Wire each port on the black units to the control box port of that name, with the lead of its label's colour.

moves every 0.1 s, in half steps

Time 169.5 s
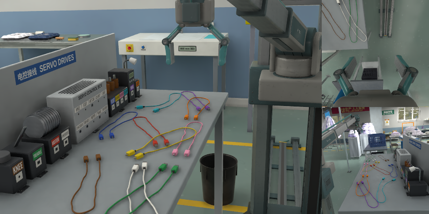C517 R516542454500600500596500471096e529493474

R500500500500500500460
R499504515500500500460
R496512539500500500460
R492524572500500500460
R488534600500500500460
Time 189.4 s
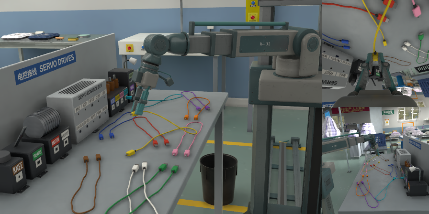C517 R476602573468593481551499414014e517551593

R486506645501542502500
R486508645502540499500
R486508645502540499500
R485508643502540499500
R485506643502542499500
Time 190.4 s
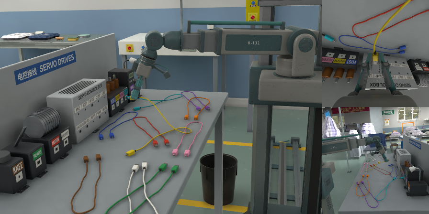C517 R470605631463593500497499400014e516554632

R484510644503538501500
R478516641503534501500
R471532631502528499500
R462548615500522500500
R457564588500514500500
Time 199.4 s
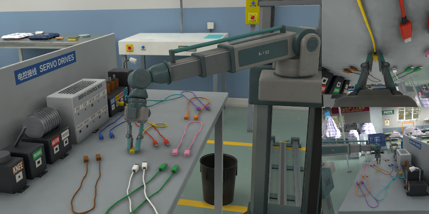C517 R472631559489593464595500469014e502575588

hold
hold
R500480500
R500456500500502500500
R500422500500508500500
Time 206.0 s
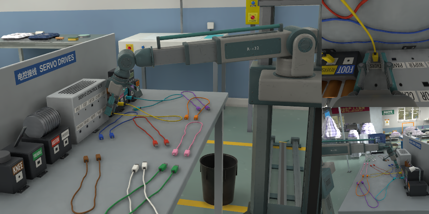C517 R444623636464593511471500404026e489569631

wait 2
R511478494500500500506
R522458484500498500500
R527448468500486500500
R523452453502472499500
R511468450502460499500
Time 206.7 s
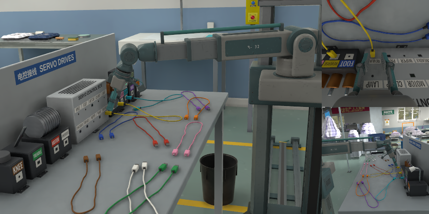C517 R447616632463593509477501403032e493563629

R504482454502454499500
R500492460502450499500
R498496463502450499500
R497498465502450499500
R497500465503450501500
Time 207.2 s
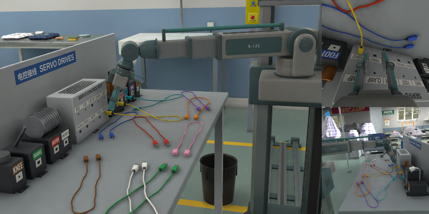C517 R447614624463593498510502401032e493561627

R496502468503450501500
R496502468503450501500
R494502468503450501500
R494502468503450501500
R493504466503450501500
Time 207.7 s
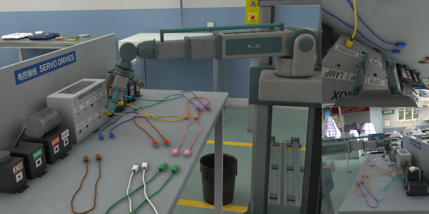C517 R446614617464593487543504410032e492561627

R493504466503450501500
R493504466501450502500
R493502466501450502500
R493502466501450502500
R493502466503450501500
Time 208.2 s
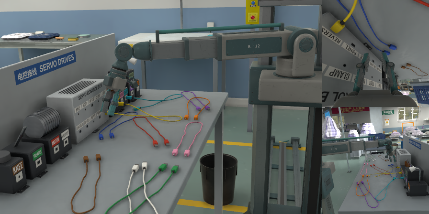C517 R445615611470592477571506430032e487562626

R493504466503450501500
R494504468501450502500
R494504468501450502500
R492506469501450502500
R491506467501450502500
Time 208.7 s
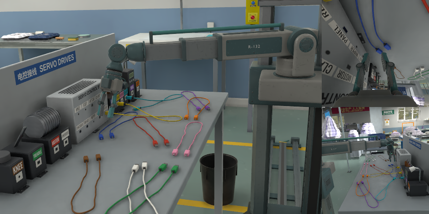C517 R444615604478592469591508459032e481562624

R491508467501450502500
R493508466501450502500
R493510465501452502500
R493512465499456503500
R491518465499460503500
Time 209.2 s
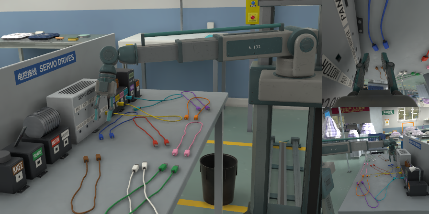C517 R442617597488592464599509492032e474564621

R491528471501470502500
R493534477501478502500
R496528487
R498516494500494500500
hold
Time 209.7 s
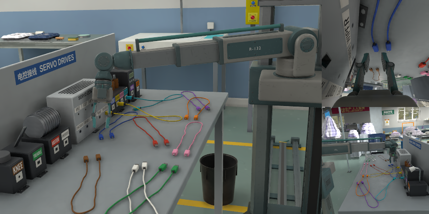C517 R441622593493592462599511507032e470568618

hold
hold
R498520501
R497538499
R495548497
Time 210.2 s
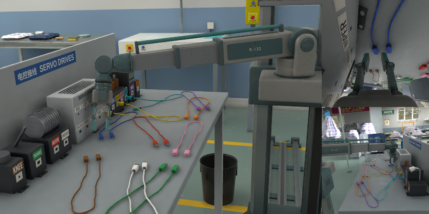C517 R440626593493592462599510507032e469571618

R495544497
R497528499
hold
hold
R500500500500500500468
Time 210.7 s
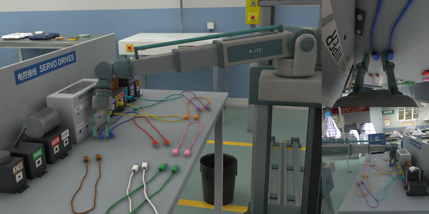C517 R440631593493592462599510507032e469576617

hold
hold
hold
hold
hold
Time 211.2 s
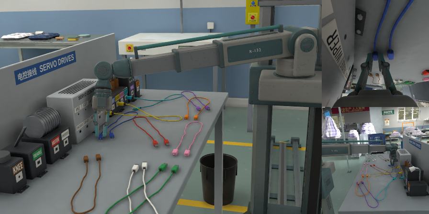C517 R440630593493592462599510507014e469575617

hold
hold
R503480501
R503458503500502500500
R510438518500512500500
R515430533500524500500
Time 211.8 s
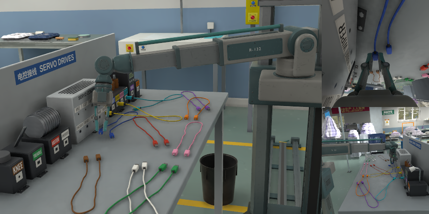C517 R441624594492592463599510504014e469571618

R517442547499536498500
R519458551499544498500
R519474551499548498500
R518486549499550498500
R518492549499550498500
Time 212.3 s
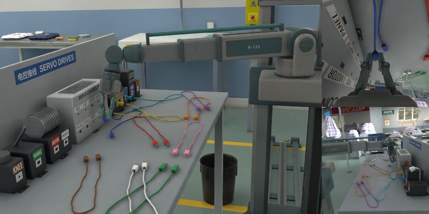C517 R445617604482592466596509474014e479564625

R517494547499550498500
R519496546499548498500
R519496546499548496500
R519498546499548496500
R517498547499550498500
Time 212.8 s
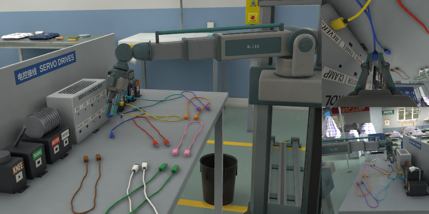C517 R448616613474593473582507443014e487563630

R519498546499550498500
R519498546499550498500
R519498546497548499500
R517500545497548499500
R517500545497548499500
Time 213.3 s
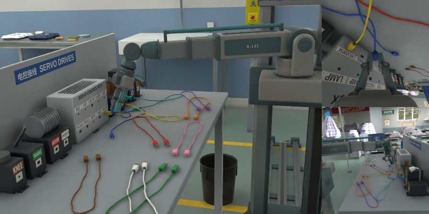C517 R452616622467593482558505419014e495563633

R517500547499550498500
R517498547499550498500
R519498546497550499500
R519498546497548499500
R519500546498548501500
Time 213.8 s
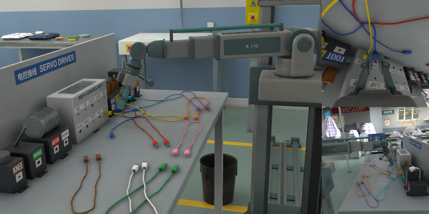C517 R456615632463593492527503404014e501562636

R517500545498550501500
R517500545498550501500
R517500547498550501500
R518500549497548499500
R516504556497548499500
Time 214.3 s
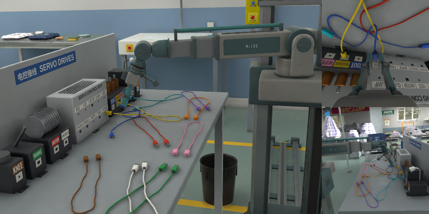C517 R459616641463593504493501400014e505562638

R512508563498546501500
R496518566498538501500
R481528565498528501500
R466534551
R460532534
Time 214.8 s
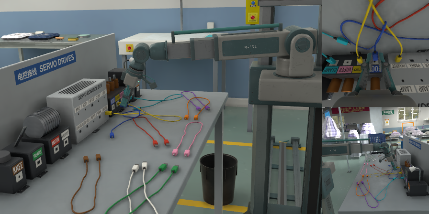C517 R457620653464593510472500404014e503565645

R469522516
hold
hold
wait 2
R498500501499500498500
R494500502498500492500
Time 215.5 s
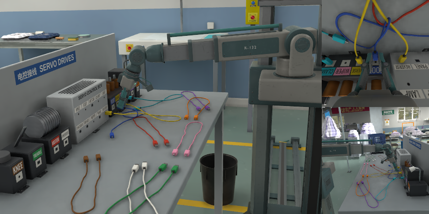C517 R454622655464593511472500404014e499568647

R490500503496500489500
R487500504495500485500
R487500504
R487500504499500492500
R487500504
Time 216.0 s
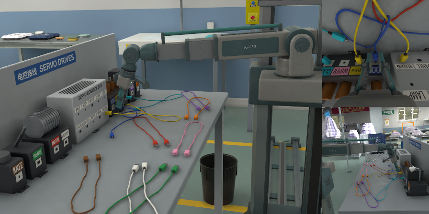C517 R452622655471595508471500404014e493567649

R485500505
R485500505
R483500506
R481500506
R479502507501500504500
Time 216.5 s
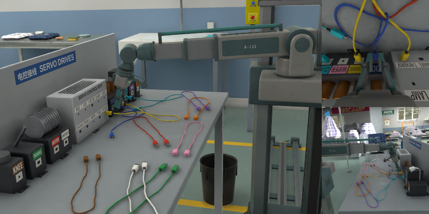C517 R450622656473596508472500404014e490566649

R479502507
hold
R485502505
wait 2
R494502502
R500500500501500502500
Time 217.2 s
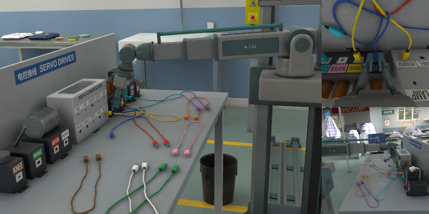C517 R449622656473596508471500404014e489566649

R502500499
hold
hold
R503500501500500500512
hold
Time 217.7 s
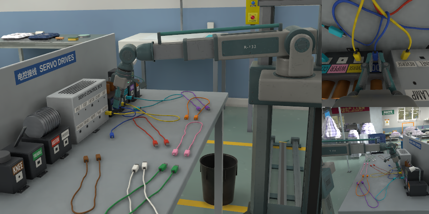C517 R449622656472596509471500404014e490566649

hold
hold
hold
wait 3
R513478494
R528458483
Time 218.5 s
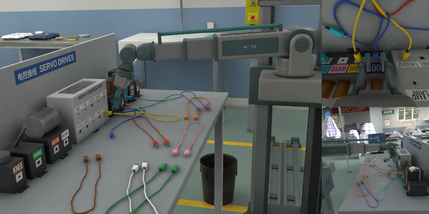C517 R449622656472596509471500404026e490566649

R545444452500504500500
R554448420500510500500
R555464390501522502500
R552482374501532502500
R547494371501540502500
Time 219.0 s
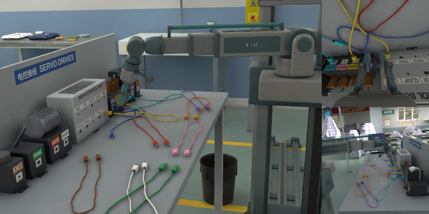C517 R459613640472595511462500407026e500559635

R542502375501546502500
R539504380501548502500
R536504383501550502500
R536504385501550502500
R535504386501552502500
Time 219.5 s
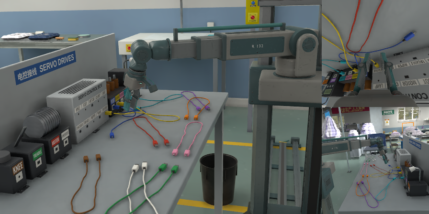C517 R467613616476595521435500424026e505559610

R535506386501552502500
R535506386501552502500
R535506386503552501500
R536504385503550501500
R536504385503550501500
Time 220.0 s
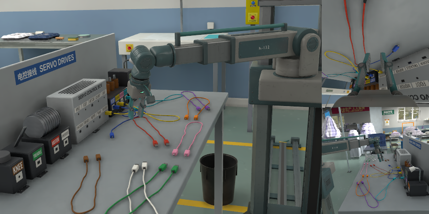C517 R474614593484594529412500452026e506560586

R535504388500550500500
R535504388500552500500
R535504388502552499500
R535504386502552499500
R535504386502552499500
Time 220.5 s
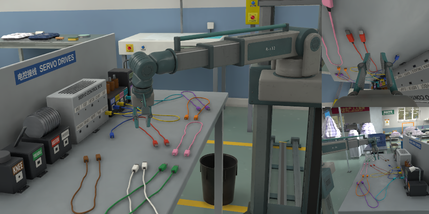C517 R480615570495594534401500486026e505561563

R535504388502550499500
R535506388502550499500
R535506386502550499500
R534506384502552499500
R536506377502548499500
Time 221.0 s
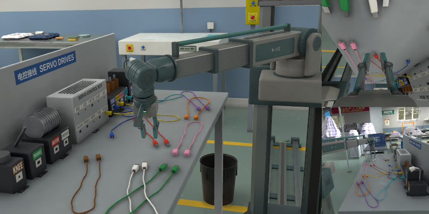C517 R487616550506593536401500517026e503562542

R540508371502544499500
R540512378502534499500
R536520390502526499500
R527532420
R515540449
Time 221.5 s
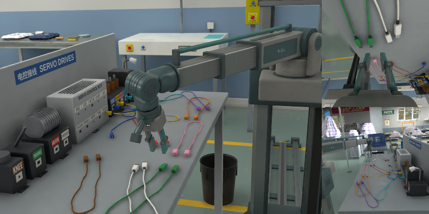C517 R494619524516593535410499543026e504565522

R508534474
R503520491498502501500
hold
hold
hold
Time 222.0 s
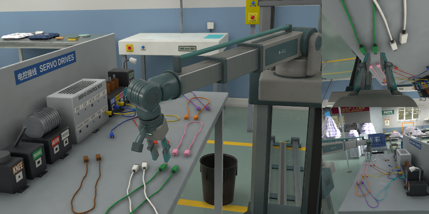C517 R495623521516593534410500544026e504569519

R500518500
R501536502
R501548502
R500544500
R500528500500498500500
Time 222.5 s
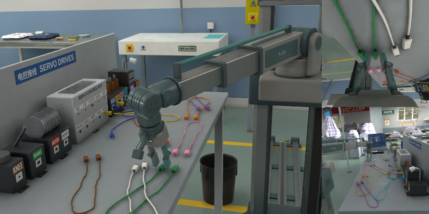C517 R495629521516593534410500544026e504574519

hold
hold
R500502500500500500474
hold
hold
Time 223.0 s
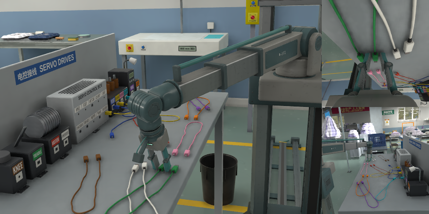C517 R495631521516593534410500543024e504576519

hold
hold
hold
hold
hold
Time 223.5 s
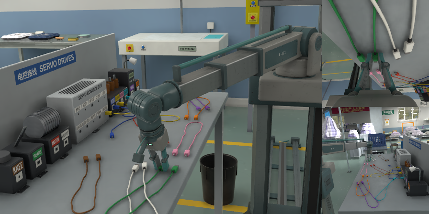C517 R495631521516593534410500544014e504576519

R500478500
R496454499500498500500
R474432498500488500500
R452426495500476500500
R434440492500462500500
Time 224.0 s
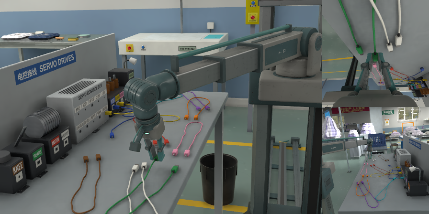C517 R492622521514593534408500539014e502568518

R428460492500454500500
R429478494500450500500
R430490493500450500500
R432496492500448500500
R434498492500448500500
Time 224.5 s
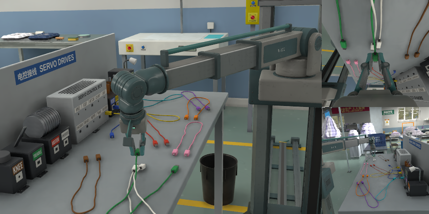C517 R477617519501593537400500503014e495564515

R435500494500448500500
R435500494500448500500
R433500494501448502500
R433500494501448502500
R433498494501448502500
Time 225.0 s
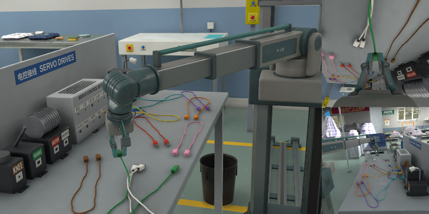C517 R464617518488593535405500467014e490564515

R435498494500448500500
R435498494500450500500
R435500494500450500500
R433500494500448500500
R433500494500448500500
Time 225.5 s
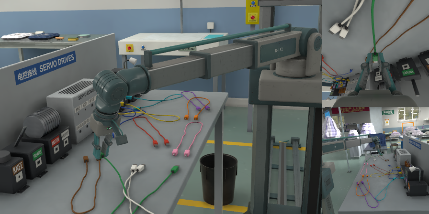C517 R450617517477593529423500436014e484564516

R434500496500448500500
R434500496498448501500
R434500496499448503500
R431500495499448503500
R423504497501450502500
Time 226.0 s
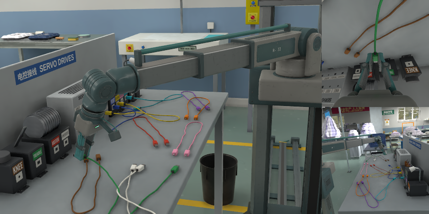C517 R437617516467593518450500413014e476564520

R413508499500452500500
R406516503500462500500
R405524505500472500500
R417528510500484500500
R436530510
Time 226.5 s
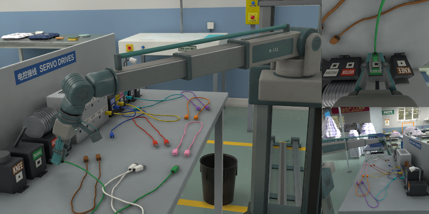C517 R419621517464593511471500404014e462567525

R461522510
hold
hold
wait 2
R498500501
R492498501
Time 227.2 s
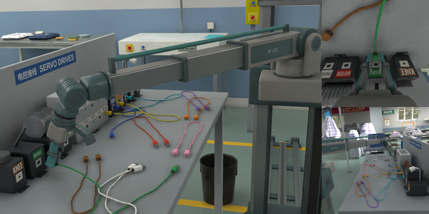C517 R416623518464593511471500404014e457569526

R488498502
R484498503
R485498505
R485498505
R485498505
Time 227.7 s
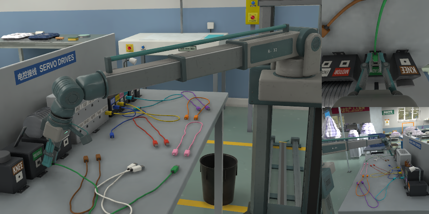C517 R413623519464593511471500404014e454569526

R485500505
R485500505
R485500505
R485498505
R485498505
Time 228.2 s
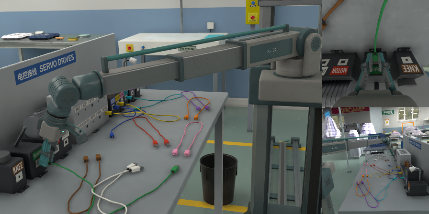C517 R410623520465593511471500404014e452569527

R483500506501500502500
R482500504501500504500
R480500504
hold
hold
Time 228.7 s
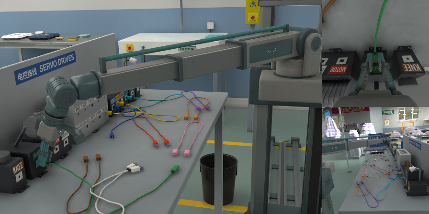C517 R409623520465593511471500404014e450569527

R496498501
R502498499501500502500
hold
R502498499
R502498499500500500500
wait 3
R502498499500500500512
hold
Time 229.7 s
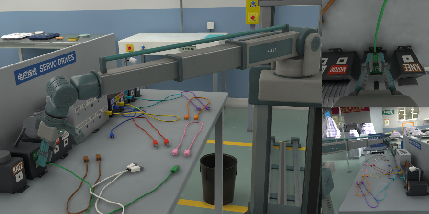C517 R409623520464593511471500404014e450569527

hold
hold
hold
hold
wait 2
R514480498
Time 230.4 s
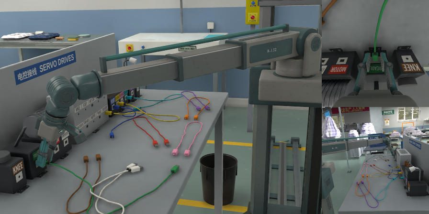C517 R409622520464593511471500404026e451569527

R534458493500502500500
R566444491500510500500
R596448490500520500500
R607464493500532500500
R605480493500540500500
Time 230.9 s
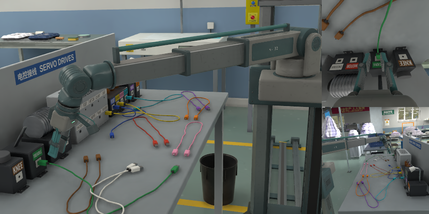C517 R422614519465593514463500407026e462561525

R596494496500546500500
R585502498500550500500
R582504499500550500500
R580504499500550500500
R579504498500550500500
